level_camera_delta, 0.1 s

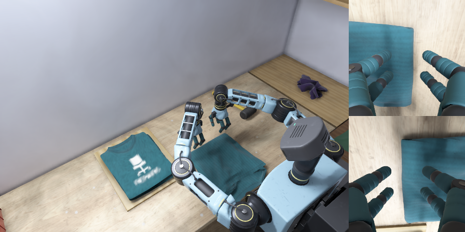R 192 1056 972, 3 100 -4, 56 -5 -83, 43, tips 19 -30 131, 19 30 131, -19 29 131, -19 -29 131. L 51 1057 870, 2 100 -4, -55 5 83, 43, tips 18 30 131, 19 -30 131, -19 -29 131, -19 30 131. Base. Camera 2049, -3 71 71, 100 5 0

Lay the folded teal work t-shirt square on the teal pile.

R497504504499500500501t500500500i500500500m500500500r500500500 L497503504499500500501t500500500i500500500m500500500r500500500
